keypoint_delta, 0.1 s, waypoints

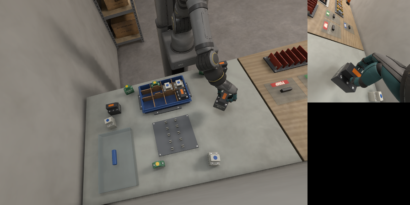R 215 614 328, 0 100 -1, 84 0 -55, 23, tips 13 20 105, 18 55 105, 4 56 106. Base. Camera 773, -15 87 46, 99 17 0

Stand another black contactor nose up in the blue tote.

R413502534510501486492501516t502520494i498489496m500494498 B500500500
